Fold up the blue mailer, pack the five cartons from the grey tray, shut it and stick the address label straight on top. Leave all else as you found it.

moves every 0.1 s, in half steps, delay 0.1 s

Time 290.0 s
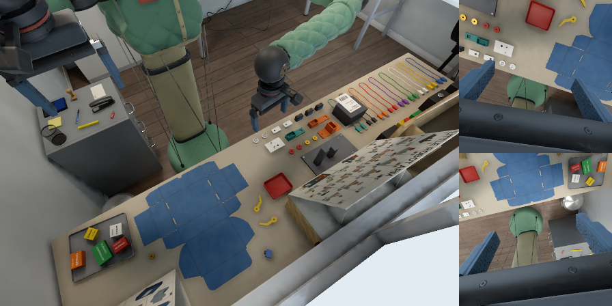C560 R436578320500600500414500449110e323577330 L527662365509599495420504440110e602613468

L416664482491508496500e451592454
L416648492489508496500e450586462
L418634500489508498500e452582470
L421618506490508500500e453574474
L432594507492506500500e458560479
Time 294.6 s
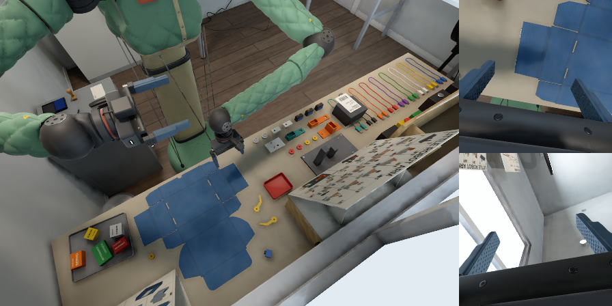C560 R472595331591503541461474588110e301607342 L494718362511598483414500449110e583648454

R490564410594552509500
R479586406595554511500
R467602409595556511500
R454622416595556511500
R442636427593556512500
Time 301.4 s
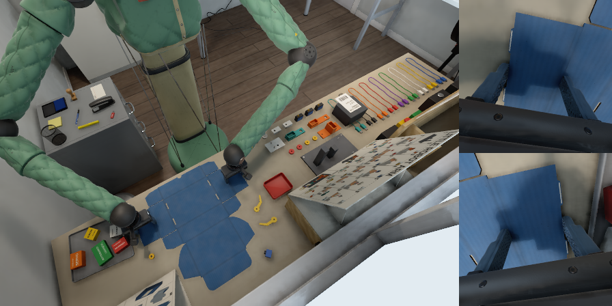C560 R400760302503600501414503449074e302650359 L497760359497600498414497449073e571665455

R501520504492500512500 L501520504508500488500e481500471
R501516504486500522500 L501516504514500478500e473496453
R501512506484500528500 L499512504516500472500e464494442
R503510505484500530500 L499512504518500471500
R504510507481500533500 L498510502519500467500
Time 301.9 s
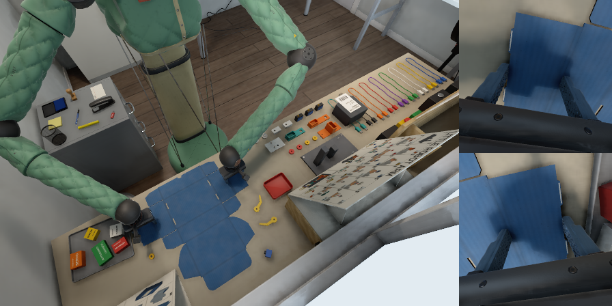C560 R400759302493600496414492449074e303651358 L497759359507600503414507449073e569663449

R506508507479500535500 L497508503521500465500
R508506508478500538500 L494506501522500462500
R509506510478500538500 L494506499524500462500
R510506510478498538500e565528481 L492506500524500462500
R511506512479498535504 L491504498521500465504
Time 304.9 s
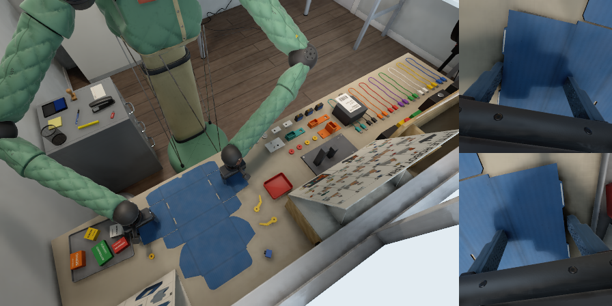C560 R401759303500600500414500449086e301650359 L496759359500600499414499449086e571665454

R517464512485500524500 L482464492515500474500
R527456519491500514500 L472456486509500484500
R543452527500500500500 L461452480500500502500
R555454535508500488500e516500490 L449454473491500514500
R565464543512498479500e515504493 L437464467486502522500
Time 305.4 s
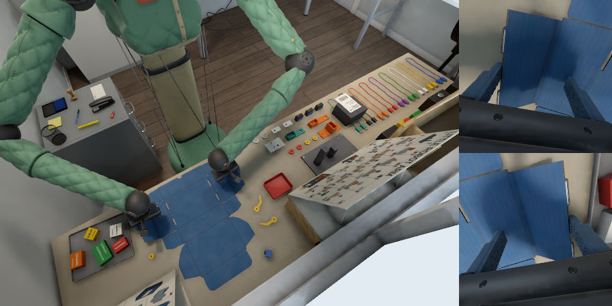C560 R406751305487599492415485450089e305650356 L491751356513599508415515449088e565661442

R565478541512498479500 L437478467486502522500
R543488527509500486500 L458488477
R512494509 L488496494
R475502487502500498500 L524502517498500502500
R448506471 L556506537e535492535
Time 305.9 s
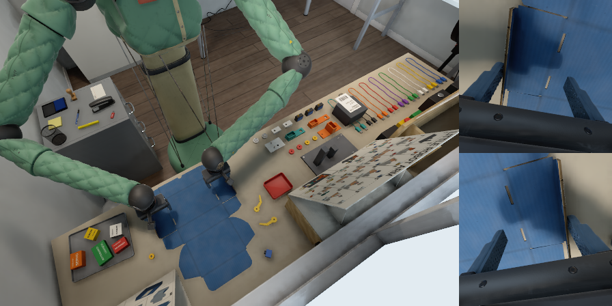C560 R418746312499600500414499449087e306650356 L480746349501600500414501449086e562662441

R434498464 L570500546e547486543
R440484469 L562484539
R463458482 L536458525
R487436495 L510436508
R500450502 L498452500
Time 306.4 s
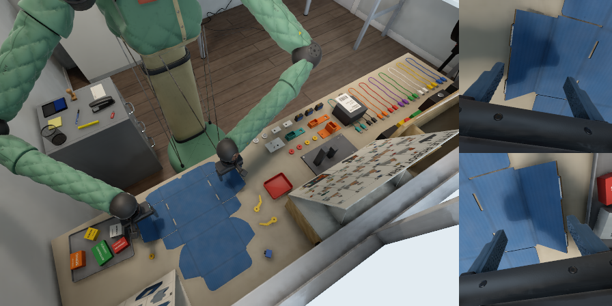C560 R405745305500600500414500449086e298643358 L493745357500600500414500449086e574659451

L498482500
R503496503
hold
hold
hold
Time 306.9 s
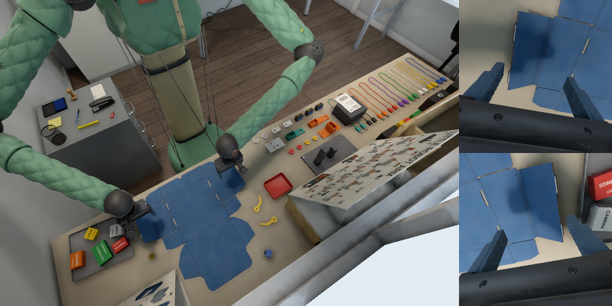C560 R405737305500600500414500449086e297641357 L493737357500600500414500449086e575657451

R540498512500500500518 L471498509500524500505
R581502521 L443498511500550500500e476490458
R602508524 L430500510500562500500e470486447
R597516521 L432500509500564500497e470486449
R571538517 L431500512500562500500e467492452
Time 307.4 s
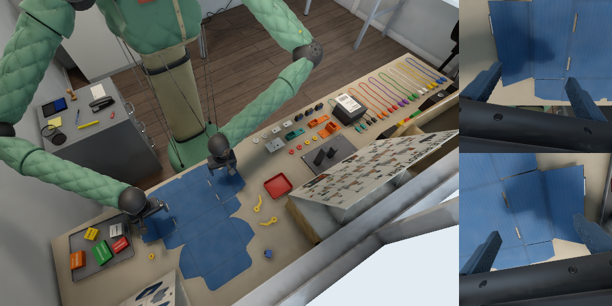C560 R418738308500600500414500449104e306647354 L484737358500600500403500475091e572655445

R542560513 L433498511500560500500e467492452
R518572508 L431500514500562500500e462492451
R506568507 L433506513500562500500e461494454
R501552504 L437512510498562500500e459492454
R498536502 L443526511500562498500
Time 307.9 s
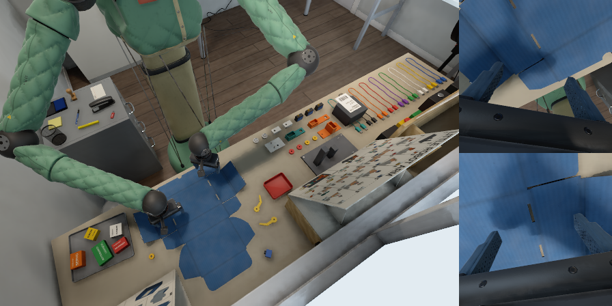C560 R429753310500600501414500449104e317658354 L466739360500600500405500531088e564652434

R500522502 L451538509500560498500
R501520504 L455550508500562498500
R503516503 L461556507498560500500
R501520504 L465558508498556500500e458508470
R501522504 L480536504498534500500
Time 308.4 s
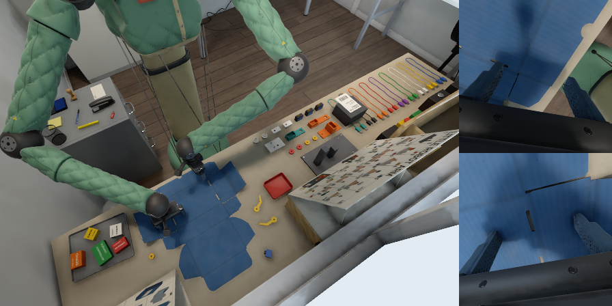C560 R428759310500600500414500449104e319660355 L452750362501600499436501577088e554653425

hold
hold
hold
hold
hold
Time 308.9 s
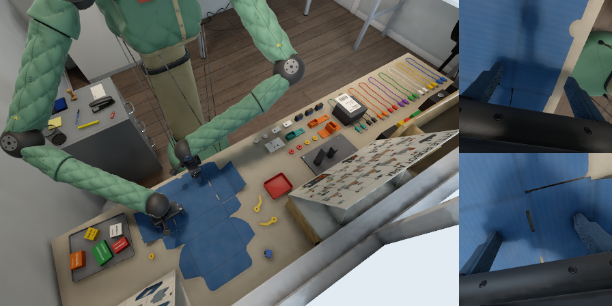C560 R428760310500600500414500449104e319661355 L450755363501600498449502586088e551653423

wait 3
L500510500
L502522500
L500524502
L500518502
L500516502
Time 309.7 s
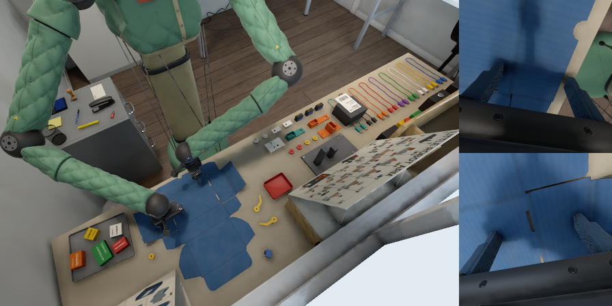C560 R428760310500600500414500449104e319661355 L450759362500600498448502586088e550655423

L502514502
L501512504502502500500
hold
hold
L501514504502500502481
L501516504
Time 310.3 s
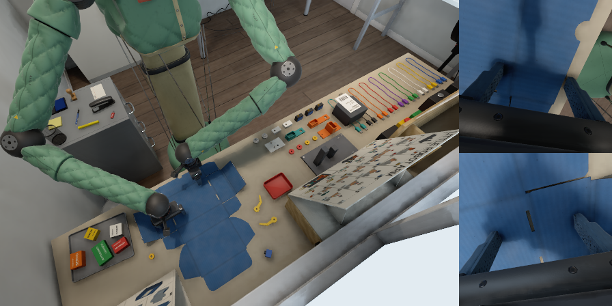C560 R428760310500600500414500449104e319661355 L450760362501600498448503586087e549656423

L501522504
L501526504
R502498500 L502498500500500500500
L502498500
hold
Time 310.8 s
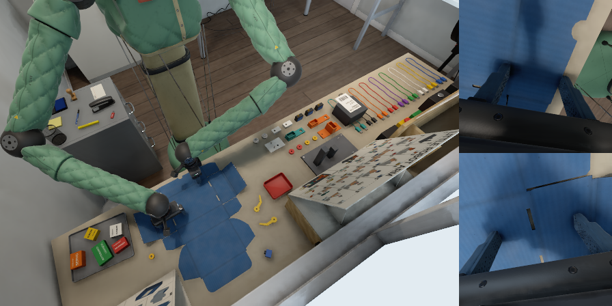C560 R429759309500600500414500449104e319661355 L450760362502600497449504586069e549656423

hold
hold
L499486506500500502519
L499474506
R499498504 L499460506502500502500
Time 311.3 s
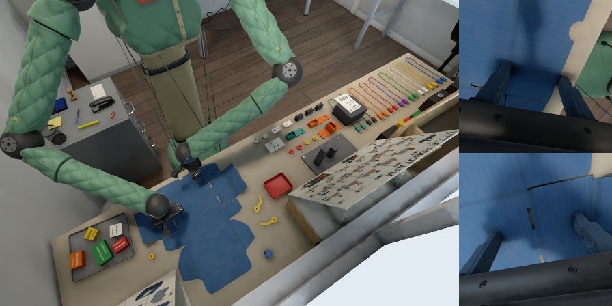C560 R429759309500600500414500449104e319661355 L450758362501600497448503586069e550656423

L498458511
L498468509502500502500
hold
hold
hold
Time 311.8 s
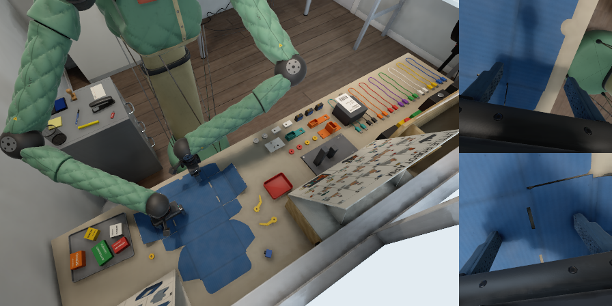C560 R428759309500600500414500449104e319660355 L450752363500600499448501586088e552653423

hold
hold
L501500504
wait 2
L501498504
hold
L500500502
R500504502 L503514497500502500500
R500510502 L508528492500504500500e487508495
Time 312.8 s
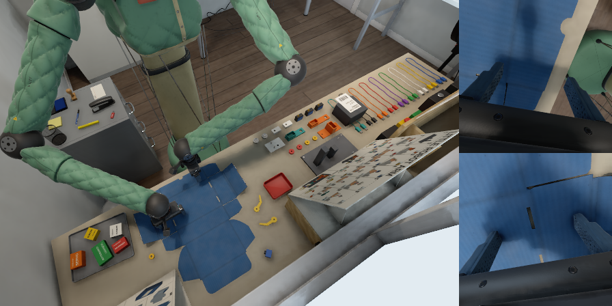C560 R428759309500600500414500449104e319660355 L450752363500600499448501586088e552653423

R500516502 L508534492498504500500e485510495
R500522502 L507530494
L502526500500502500500
L502522500
L500514500
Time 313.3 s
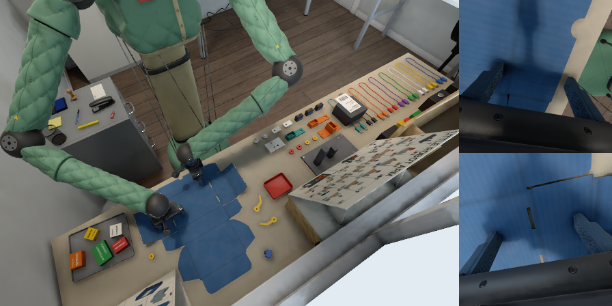C560 R428760309500600500414500449104e319661355 L451760362501600498451502587087e550655423

L500514500
hold
hold
L500516500502500502481
L500518500
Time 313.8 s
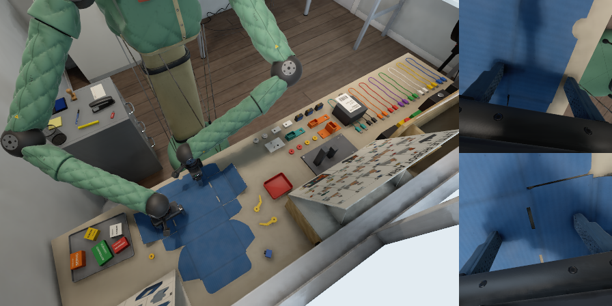C560 R428760309500600500414500449104e320661355 L451760361501600498451503587087e549655423

L500522500
L497528507
hold
hold
L497522505512500508500
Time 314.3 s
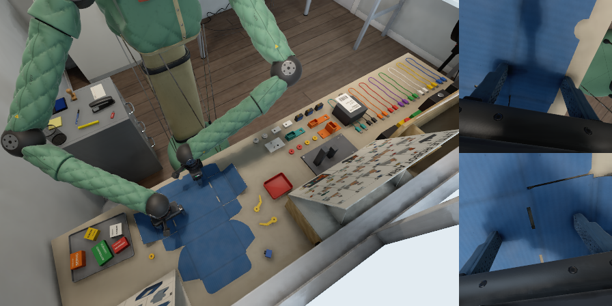C560 R428760309500600500414500449104e320661355 L452760361502600498451503587076e549655423

L499518504522500514500
L499514504529500518500
L498512502531500520500
L500510502535500521500
L500508500538500524500e477522499
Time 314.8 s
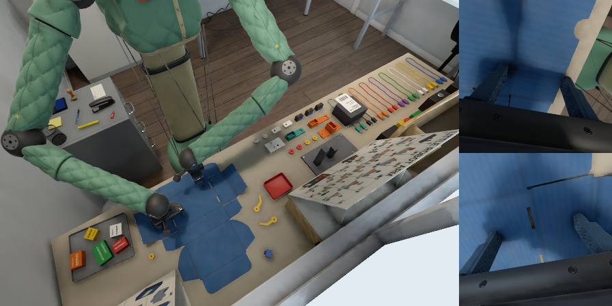C560 R428760309500600500414500449104e320661355 L452758361494599510451488586075e549656423

L502508498540500524500
L503508497540500524500
L503508495540500524504
L505506495538498522500
L503500495531498518500
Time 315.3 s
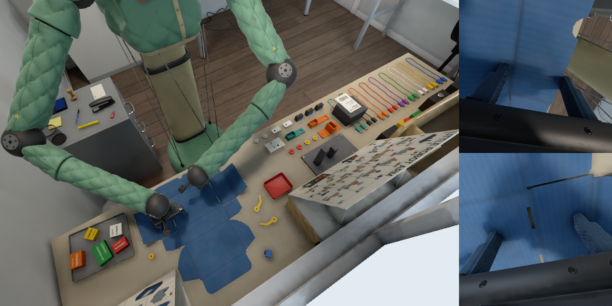C560 R428760309500600500414500449104e320661355 L452755360477588541457453577073e544659422

L503494497522498514500
L502496500
L499498504
hold
L499500504500500502500
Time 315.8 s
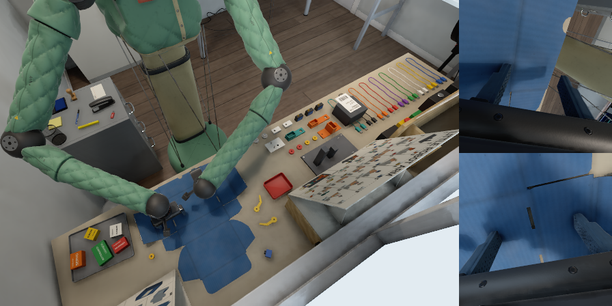C560 R428760309500600501414500449104e319661355 L453753358469578554462437568068e541662422

L499500504
hold
L499498504500500500520
L499482504498500498500e503488493
L499468506495500497500e513480493
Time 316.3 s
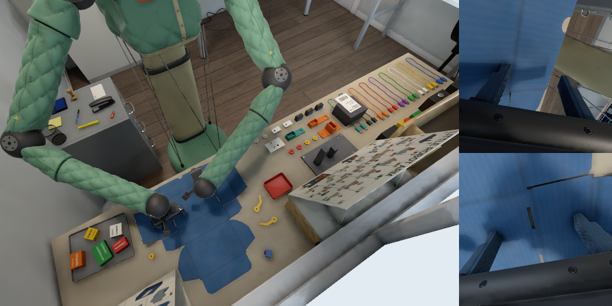C560 R428760309500600501414500449104e319661355 L453752358469578554462438568070e541662422

L501474504484500491500e522476497
L497492507474500485500e523480501
L497502507465500481500e525478501
L498508509460500478500
L496510509455500475500
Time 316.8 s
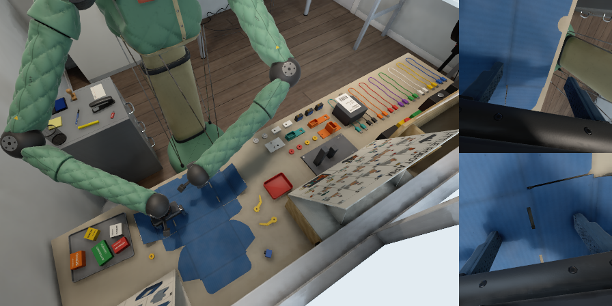C560 R429760309500600500414500449104e319661355 L452749360479591537456458579088e548656422

L495508507455500475500
L496508509456500477500
L498506509460500478500e502484491
L499502506474500485500
hold
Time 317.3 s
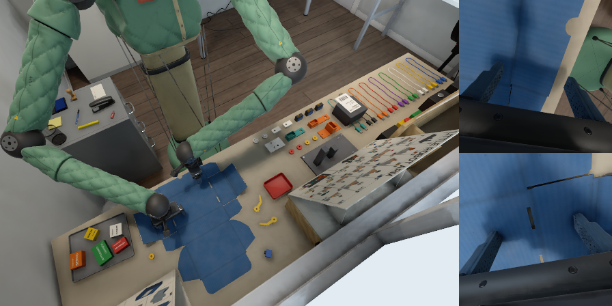C560 R429760309500600500414500449104e319661355 L451752361499600500451499587088e552650422

hold
hold
hold
L502502500514500507503
L502504500528500516500
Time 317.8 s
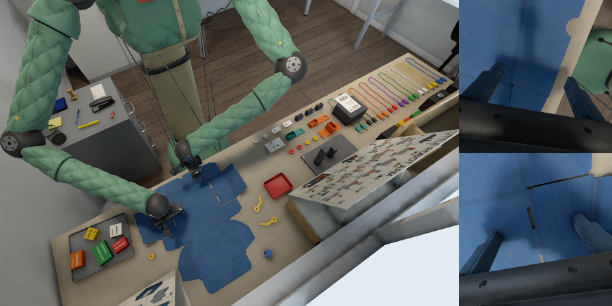C560 R429760309500600500414500449104e319661355 L451752361500600499451500587088e552650421

L502504500533500519500
L502506500533500519500
L500510500523500513495
L500516502
L497518505490500494500
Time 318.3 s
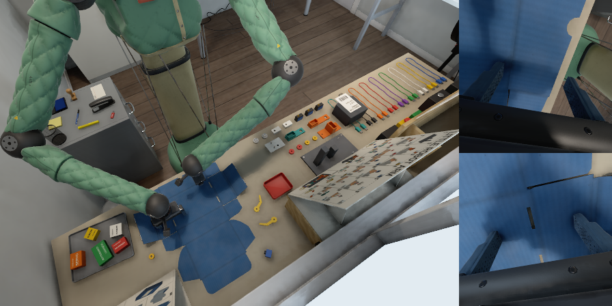C560 R429760309500600501414500449104e319661355 L452754361486596524453472584086e550654422

L499516504474500485500
L499514504465500481500e501488494
L502514502465500481500
L506510492475500487500
L509506486488500494500
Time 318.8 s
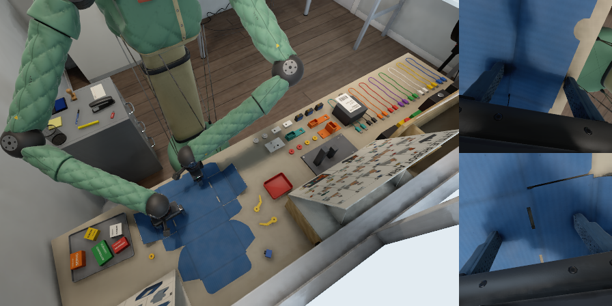C560 R429760309500600500414500449104e319661355 L451759361499600501451498587086e550653422

L509492486510500506500
L508476488526500515500
L511458483523500513500
L516450472507500505500
L524446460484500491500e510458479
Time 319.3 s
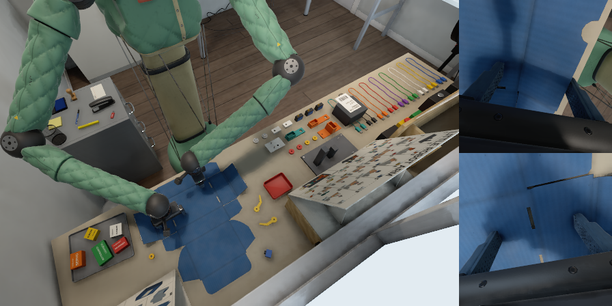C560 R429760309500600500414500449104e319661355 L454754357493599512452486586087e550652421

R499522504 L530446450467500483500
L535454439463500480500
L540472431467498481500
L540498431481498488500
L537522436e481502488
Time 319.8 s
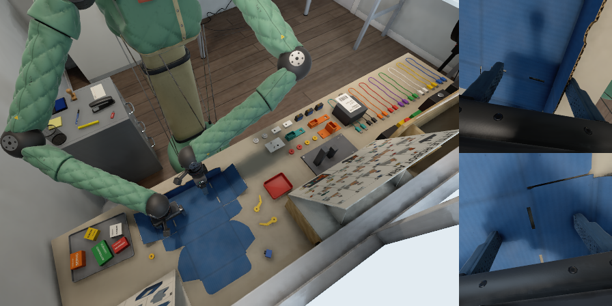C560 R429760309500600500414500450104e319661355 L461745344506599489452512587087e553642417

L532540450500500500500e475514489
L523546466500500502500e474522494
L516546480500500502500
L514552482
L511548487495498497500
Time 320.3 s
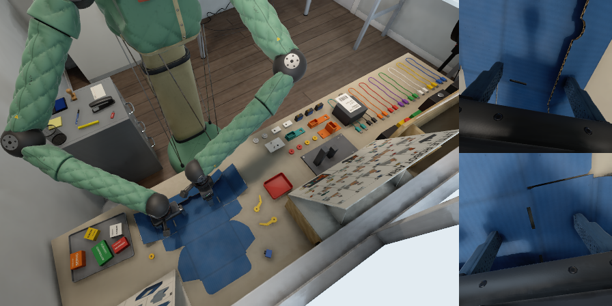C560 R429760309500600500414500450104e320661355 L467751333505599491452510587088e549643415

hold
hold
hold
hold
hold
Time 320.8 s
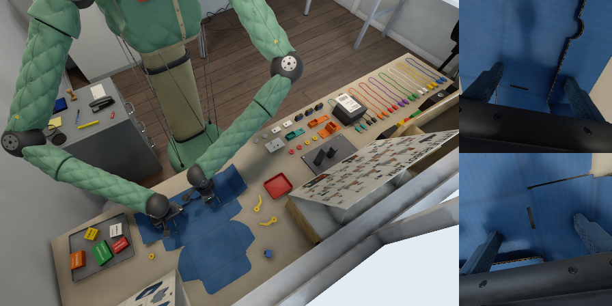C560 R429760309500600500414500449104e320661355 L467754332504600493452508587088e547645415

hold
hold
hold
hold
hold
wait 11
